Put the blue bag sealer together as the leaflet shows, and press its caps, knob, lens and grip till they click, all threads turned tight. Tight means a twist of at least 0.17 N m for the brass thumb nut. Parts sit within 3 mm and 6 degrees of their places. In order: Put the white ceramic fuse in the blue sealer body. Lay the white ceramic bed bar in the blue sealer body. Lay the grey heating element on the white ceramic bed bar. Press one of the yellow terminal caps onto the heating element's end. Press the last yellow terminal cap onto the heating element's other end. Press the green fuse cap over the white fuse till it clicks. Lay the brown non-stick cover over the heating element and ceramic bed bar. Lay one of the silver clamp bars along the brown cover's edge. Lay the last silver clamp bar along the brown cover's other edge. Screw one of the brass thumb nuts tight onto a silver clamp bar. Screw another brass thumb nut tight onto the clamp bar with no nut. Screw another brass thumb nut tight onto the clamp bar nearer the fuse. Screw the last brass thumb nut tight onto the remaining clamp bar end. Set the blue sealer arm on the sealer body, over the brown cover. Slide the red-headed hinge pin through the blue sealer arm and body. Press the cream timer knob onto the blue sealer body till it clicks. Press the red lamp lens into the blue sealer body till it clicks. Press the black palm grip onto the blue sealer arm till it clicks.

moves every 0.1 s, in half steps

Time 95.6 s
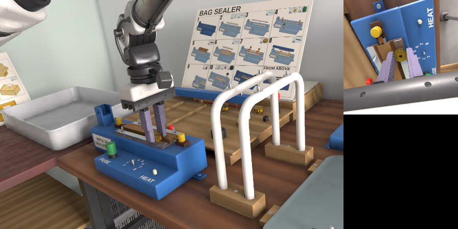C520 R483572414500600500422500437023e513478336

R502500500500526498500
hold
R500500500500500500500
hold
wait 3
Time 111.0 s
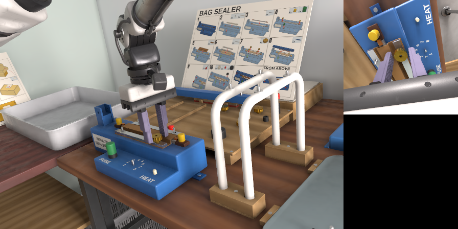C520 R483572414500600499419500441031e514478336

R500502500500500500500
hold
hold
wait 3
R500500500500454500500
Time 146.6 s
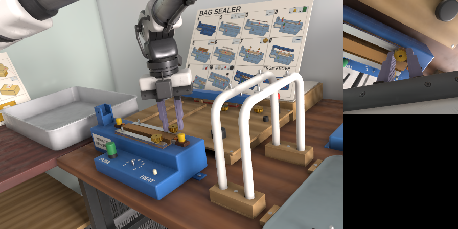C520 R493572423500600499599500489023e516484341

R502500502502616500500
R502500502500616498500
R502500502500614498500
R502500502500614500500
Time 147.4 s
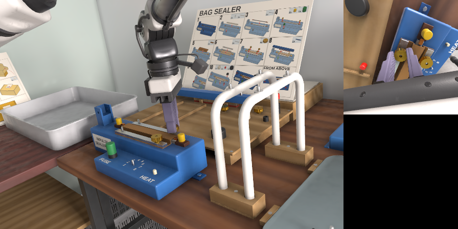C520 R493572423500600500468500405023e515479342

R502498500500614500500
R502498500500608500510
R502498500500570498508
hold
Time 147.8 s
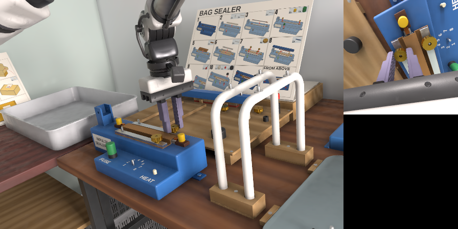C520 R493572423500600500414500448023e514477343

R502498500500504500500
R500500500
hold
hold
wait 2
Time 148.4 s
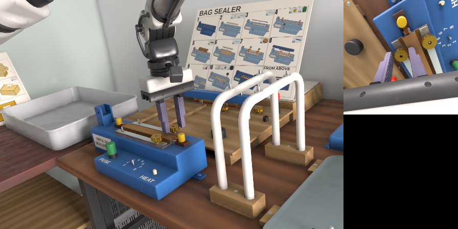C520 R493572423500600500413500450031e514476343

R500502500500484500500
R500502500500462500500
R500502500500430500500
R500500500500402500500e504516496
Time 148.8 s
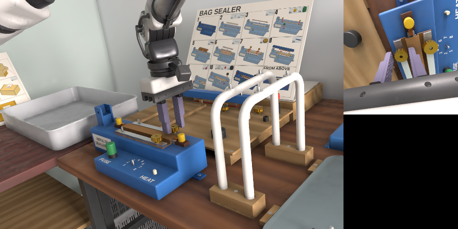C520 R493572423500600500424500435031e514477343

R500500500500388500500
R500500500500386500500
R500500500500386500500
R500500500500384500500
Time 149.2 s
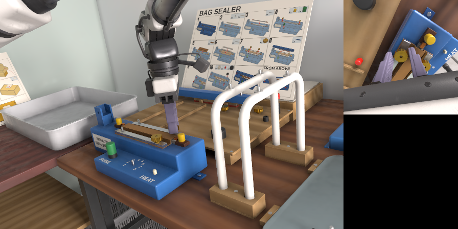C520 R493572423500600500494500400031e515480342

R500502500500384500500
R500500500500386500500
R500500500500386500500
R500500500500384500500
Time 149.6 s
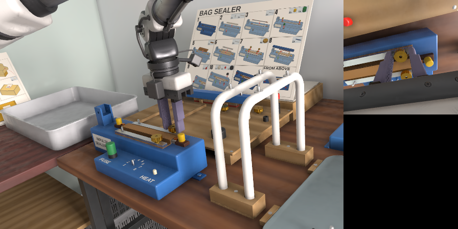C520 R493572423500600500577500436031e515482342

R500500500500384500500
R500500500500386500500e503516494
R500500500500386500500
R500500500500386500500
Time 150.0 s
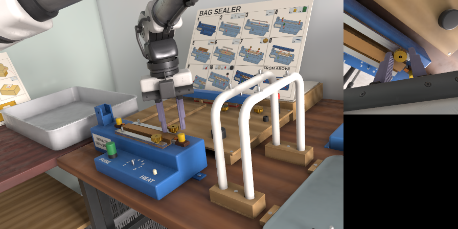C520 R493572423500600500599500515031e516485341

R500500500500384500500
R500500500500384500500
R500500500500386500500
R500500500500386500500
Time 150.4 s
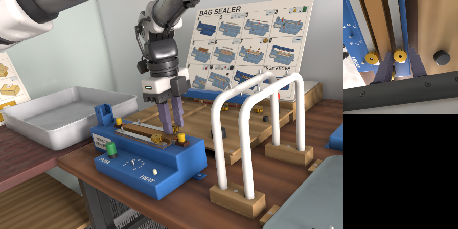C520 R493572423501600500556500583031e516485340

R498500500498384500500
R498500500498384500500
R500500500500386500500
R502500500500386502500e502514496
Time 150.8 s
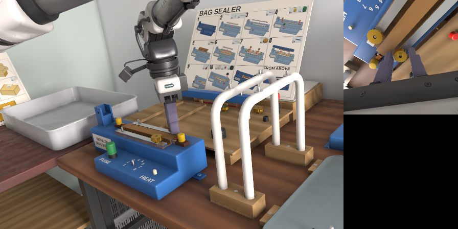C520 R493572423501600500486500599031e516486340

R500500500500384502500
R500500500500384500500
R500500500500386500500
R500500500500394500500
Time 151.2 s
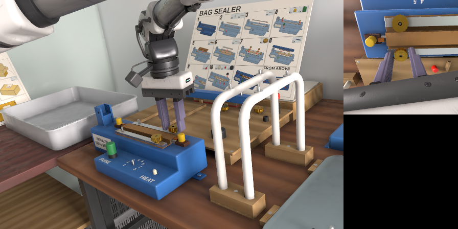C520 R493572423500600500412500547031e516488339

R500502500500432500500
R500500500500472500500
hold
R500500500500500500483
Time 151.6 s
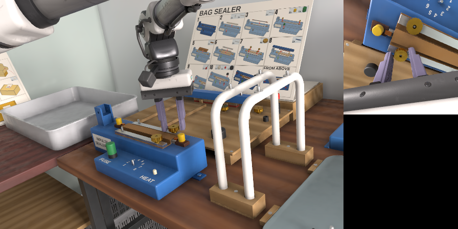C520 R493572423500600500402500517031e516488339

hold
hold
hold
hold
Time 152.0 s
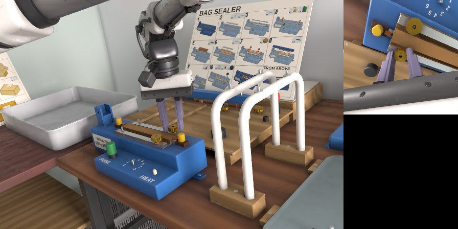C520 R493572423500600500402500518023e516488339

hold
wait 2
R500500500500546498500
R500500500500590498500
R500500500500608500500
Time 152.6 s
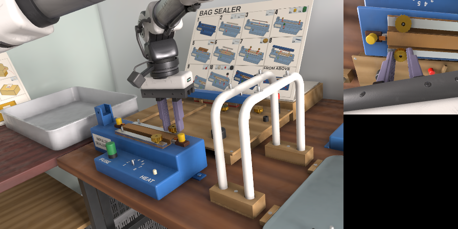C520 R493572423500600500417500556023e516488340

R500500500500608500500
R500500500500610500500
R500500500500610500500
R500500500500610500500
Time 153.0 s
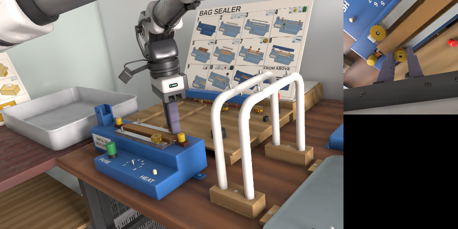C520 R493572423500600500481500598023e516487340

R500500500500610500500
R500500500500610500500
R500500500500610500500
R500500502500610500500
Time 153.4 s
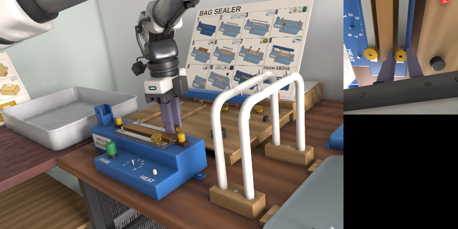C520 R493572423500600500558500582023e516485340

R500500502500610500500
R500500502500610500500
R500500502500610500500e500500500
R500500502500610500500
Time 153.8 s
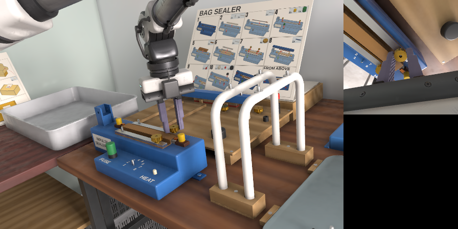C520 R493572423500600499599500516023e516484341

R500500502500610500500
R500500502500610500500
R500500502500610500500
R502500502500610500500
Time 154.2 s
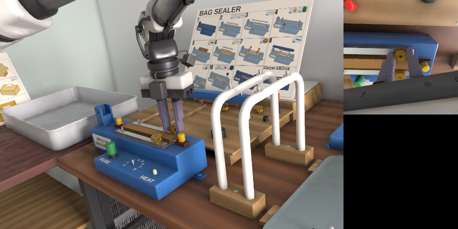C520 R493572423500600499580500441023e515483341

R502500502500610498500
R502498502500610498500
R502498502500610498500
R502498502500610498500
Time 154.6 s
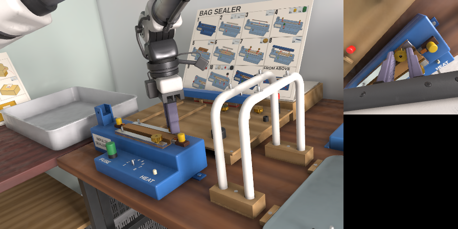C520 R493572423500600500514500401023e515481342

R502498502500610498500
R502498500500610500500
R502498500500610500500
R502498500500610498500e498492502
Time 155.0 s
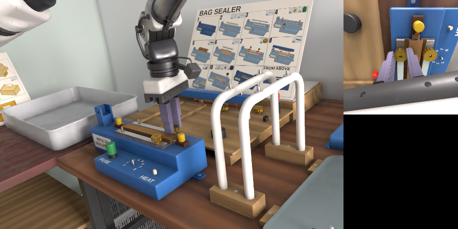C520 R493572423500600500447500415023e514478343

R502498500500602498510
R502498500500566500508
R502498500500526500500
hold
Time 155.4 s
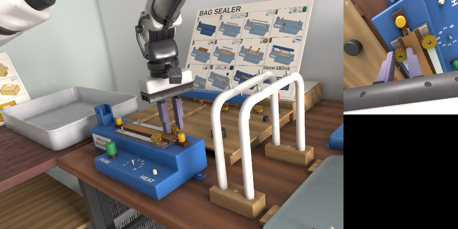C520 R493572423500600500413500451027e514478343

hold
hold
hold
hold
R500500500500454500500
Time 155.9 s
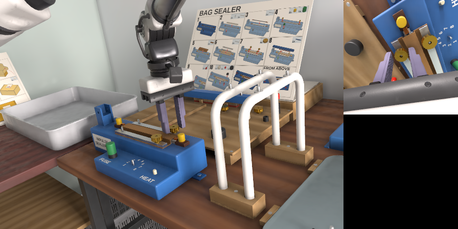C520 R493572423500600500414500448031e514478343

R500500500500406500500
R500500500500386500500
R500502500500386500500
R500502500500386500500
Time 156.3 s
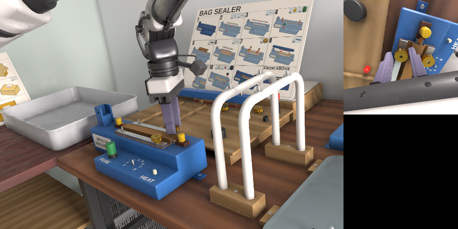C520 R493572423500600500479500402031e515480342

R500500500500384500500
R500498500500384500500
R500500500500386500500
R500500500500386500500
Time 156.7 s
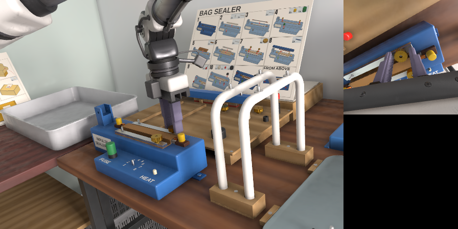C520 R493572423500600500550500413031e515481342

R500500500500384500500
R500500500500384500500
R500500500500386500500e504516496
R500500500500386500500
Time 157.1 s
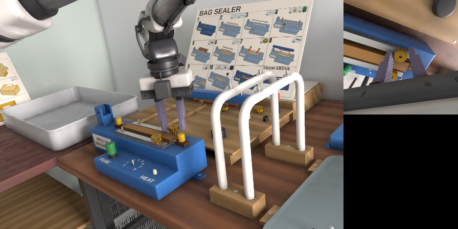C520 R493572423500600500598500479031e516484341

R500500500500384500500
R500500500500384500500
R500500500500386500500
R500500500500386500500
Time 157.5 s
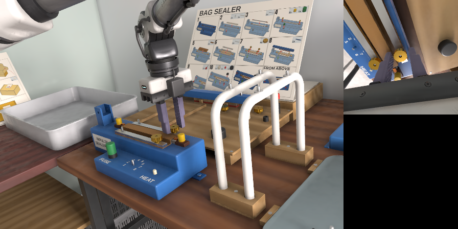C520 R493572423500600500575500566031e516485340

R500500500500386500500
R500500500498384500500
R498500500498384500500
R498500500500386502500e502514496
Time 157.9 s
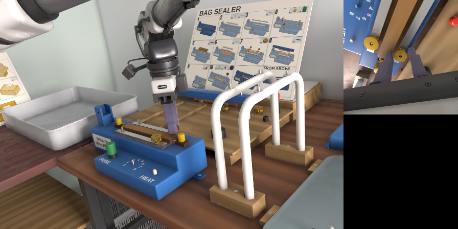C520 R493572423501600499511500599031e516486341

R500500500500386502500
R502500500500384500500
R500500500500384500500
R500500500500386500500
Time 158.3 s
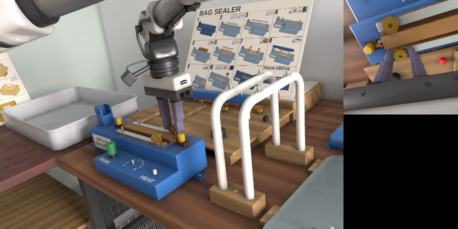C520 R493572423500600500434500575031e516488340

R500500500500386500500
R500500500500384500500
R500500500500392500500
R500500500500432500500
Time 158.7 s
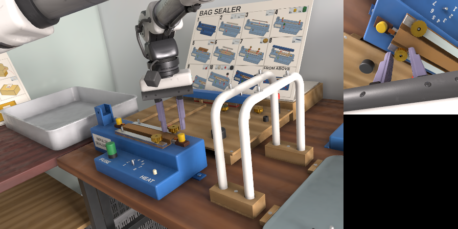C520 R493572423500600500400500497031e516488339

R500500500500474500500
hold
R500500500500500500483
hold
hold
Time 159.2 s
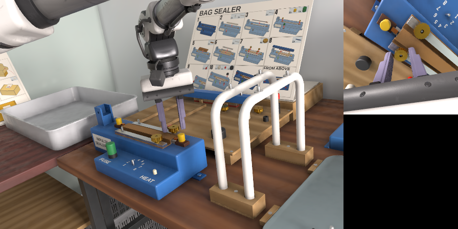C520 R493572423500600500400500492031e516488339

hold
hold
hold
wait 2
R500500500500546500500
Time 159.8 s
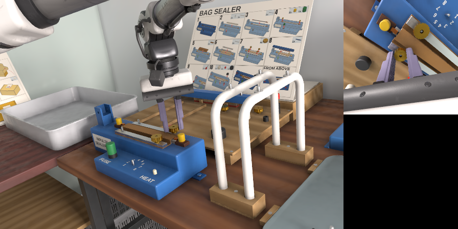C520 R493572423500600500400500492023e516488340

R500500500500594500500
R500500500500614500500
R500500500500614500500e500500500
R500500500500614500500
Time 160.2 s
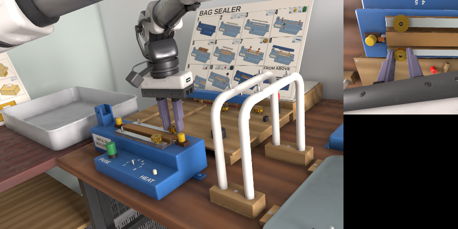C520 R493572423500600500421500561023e516488340

R500500500500614500500
R500500500500614500500
R500500500500616500500
R500500500500616500500
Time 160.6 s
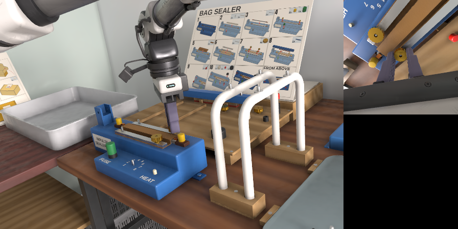C520 R493572423500600500492500600023e516487340

R500500500500614500500
R500500500500614500500
R500500502500616500500
R500500502500616500500
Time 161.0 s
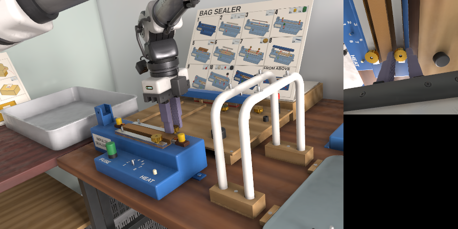C520 R493572423500600500568500573023e516485340

R500500502500614500500
R500500502500614500500
R500500502500616500500
R500500502500616500500e500498502
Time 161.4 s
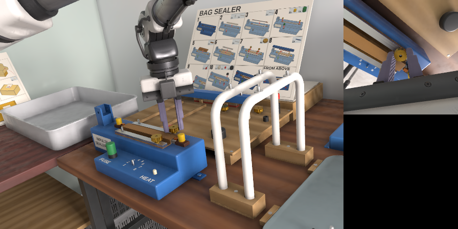C520 R493572423500600500600500498023e516484341

R500500502500614500500
R502500502500614500500
R502500502500616498500
R502500502500616498500
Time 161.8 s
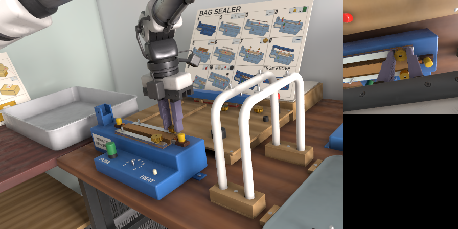C520 R493572423500600499566500425023e515482341

R502500502500616498500
R502500502500616498500
R502500502500614498500
R502500500500614500500
